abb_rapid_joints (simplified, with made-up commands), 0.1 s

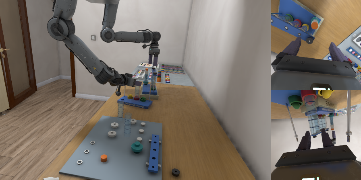R joints -27 -4 -10 74 -44 6 -36, 237 70 136, 50 81 -29, -85 53 0, 37. L joints -14 -6 25 112 3 -97 -4, 310 385 222, 0 0 -100, -42 91 0, 94. Torso joints 710. Base. Camera 375 -958 428, -13 94 -31, 99 16 6
T_ROB_R: MoveAbsJ [-26.7,-4.0,-10.2,73.7,-44.1,6.5,-36.3], v10, fine, tool0;
T_ROB_R: g_MoveTo 36.9;
T_ROB_L: MoveAbsJ [-13.9,-6.1,25.2,112.1,3.2,-97.0,-4.0], v10, fine, tool0;
T_ROB_L: g_MoveTo 94.0;
Set_torso [710.3];
Set_base [0.0,0.0,0.0];

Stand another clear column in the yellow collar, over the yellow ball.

T_ROB_R: MoveAbsJ [-34.1,-6.2,-9.2,88.5,-40.9,-7.7,-33.4], v600, fine, tool0;
T_ROB_L: MoveAbsJ [-14.0,-6.1,25.1,112.2,3.2,-97.1,-3.9], v10, fine, tool0;
